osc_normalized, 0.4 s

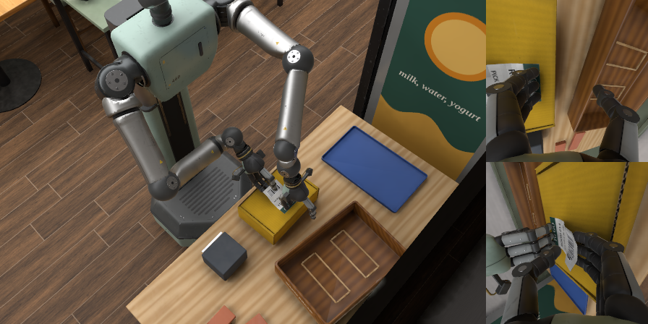R 510 1 118, 77 3 -64, -64 -2 -77, 21, tips 0 -18 145, 23 17 146, 0 20 146, -23 17 146. L 649 11 118, 29 1 -96, 96 4 29, 88, tips 0 52 145, 23 -51 146, 0 -53 146, -23 -51 146. Base. Camera 1070 -594 1646, -40 34 -85, 71 70 -5

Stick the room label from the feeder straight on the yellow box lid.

[-0.148, -0.010, 0.031, 0.000, 0.000, 0.000, 0.70, 0.000, 0.000, 0.000, 0.000, 0.000, 0.000, 0.000, -0.015, 0.007, 0.000, 0.000, 0.000, -0.003, -0.001, 0.002, 0.000, 0.000, 0.000, -0.20, 0.000, 0.000, 0.000, 0.000, 0.000, 0.000, 0.000, 0.016, 0.003, 0.000, 0.000, 0.000, 0.000, 0.000, 0.000]
